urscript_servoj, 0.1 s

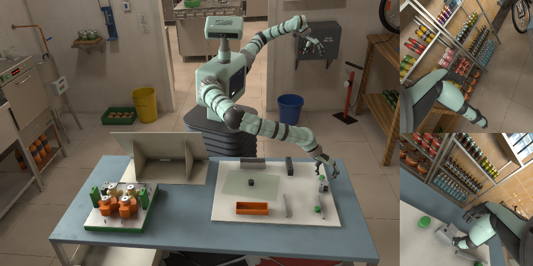R joints 80 62 -88 75 -114 45 -158, 633 -309 92, 0 0 -100, 99 11 0, 44, tips 13 11 104, 20 68 105, 6 68 105. L joints -30 92 62 111 123 -95 46, 360 472 329, 0 0 -100, -100 0 0, 81, tips 13 10 103, 18 -89 104, 3 -89 105. Torso joints 300. Base. Camera 787 -1454 1003, -47 71 -53, 86 51 -9
servoj([1.3965, 1.0908, -1.5349, 1.3057, -1.9895, 0.7769, -2.7583]) # right
rq_move(115) # right
set_thumb([0.013, 0.011, 0.104]) # right
set_index([0.020, 0.068, 0.105]) # right
set_middle([0.006, 0.068, 0.105]) # right
servoj([-0.5242, 1.6061, 1.0754, 1.9408, 2.1504, -1.6584, 0.7994]) # left
rq_move(0) # left
set_thumb([0.013, 0.010, 0.103]) # left
set_index([0.018, -0.089, 0.104]) # left
set_middle([0.003, -0.089, 0.105]) # left
set_torso([0.300])
set_base([0.000, 0.000, 0.0000])

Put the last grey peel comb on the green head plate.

servoj([1.3591, 1.0631, -1.5359, 1.2796, -2.0192, 0.7347, -2.7157]) # right
rq_move(113) # right
set_thumb([0.013, 0.011, 0.105]) # right
set_middle([0.006, 0.067, 0.105]) # right
set_base([0.000, 0.000, 0.0003])
